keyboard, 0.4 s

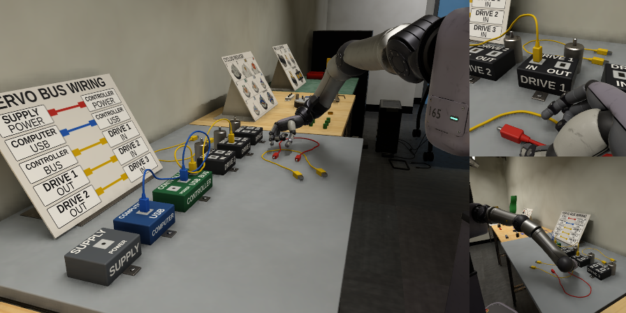R 140 352 1207, -27 68 -68, -93 0 37, 22, tips 12 16 104, 13 63 105, 5 37 62, -8 34 55. Base. Camera 1209, 0 31 95, 100 0 0

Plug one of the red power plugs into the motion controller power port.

> a11 f16 s23 q1 x1
